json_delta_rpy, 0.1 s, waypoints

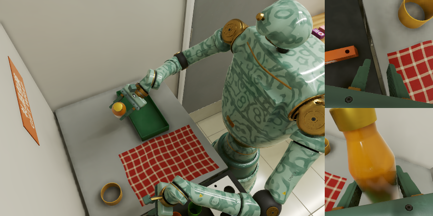R 615 -180 194, 84 15 -52, 41 -80 44, 57. L 597 210 67, 44 -15 -89, -32 -95 0, 32. Base. Camera 661 468 1026, -22 -57 -79, -94 35 1

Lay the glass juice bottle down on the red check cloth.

{"right": {"position": {"x": -5.2, "y": 14.7, "z": -7.8}, "rotation": {"roll": -3.2, "pitch": 3.8, "yaw": 5.5}, "grip": 0.42}, "left": {"position": {"x": -0.1, "y": 0.5, "z": 0.7}, "rotation": {"roll": 0.2, "pitch": 0.4, "yaw": 0.1}}}
